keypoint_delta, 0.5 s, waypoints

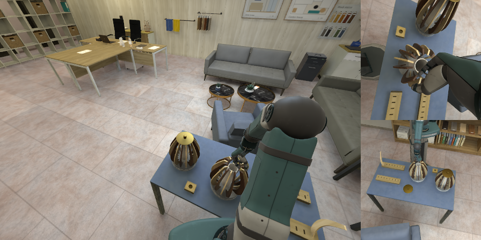R 340 708 399, 33 80 -50, -44 60 67, 16, tips 15 25 125, 15 70 126, 6 43 72. Base. Camera 1820, 0 66 75, 100 0 0

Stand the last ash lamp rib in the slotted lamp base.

R587490451386497470426503486t500499500i500499500m500501502 B500500500
